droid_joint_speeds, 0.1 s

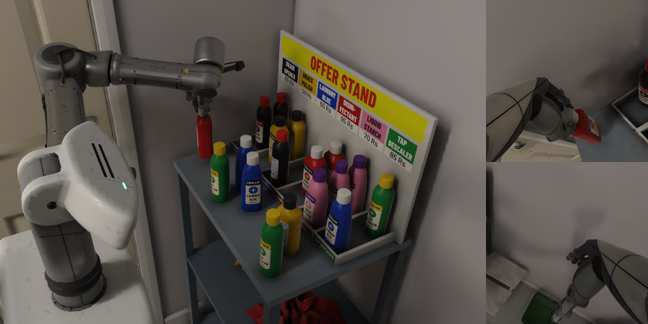R joints 16 127 16 104 120 -74 26, 488 -464 436, 0 0 -100, 100 0 0, 104, tips 9 -10 133, 25 112 135, 7 113 135, -11 113 131. L joints 106 106 -107 114 72 -97 114, 488 649 192, 0 0 -100, 0 -100 0, 22, tips 15 -31 134, 26 -70 136, 6 -68 135, -11 -44 62. Torso joints 653. Base. Camera 68 -439 826, 37 73 -58, 89 -45 0

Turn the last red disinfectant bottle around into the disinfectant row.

[0.00, 0.00, 0.00, 0.00, 0.00, 0.00, 0.00, 0.00, 0.000, 0.000, 0.000, 0.000, 0.000, 0.000, 0.000, 0.000, 0.000, 0.000, 0.000, 0.000, 0.00, 0.00, 0.00, 0.00, 0.00, 0.00, 0.00, 0.94, 0.000, 0.000, 0.000, 0.000, 0.000, 0.000, 0.000, -0.011, 0.002, 0.000, 0.000, 0.000, 0.000, 0.000, 0.000, 0.00]
